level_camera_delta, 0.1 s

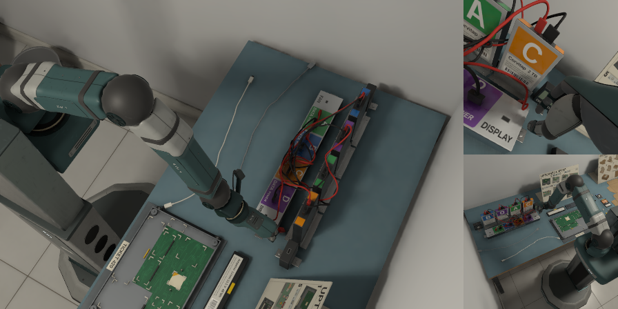R -11 1373 452, 6 99 9, 84 0 -55, 8, tips 15 30 124, 15 63 126, 6 43 75. Base. Camera 1431, -7 89 45, 100 7 0

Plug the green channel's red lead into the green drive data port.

R506500506501500499499t500501500i500498500m500500500 B500500500
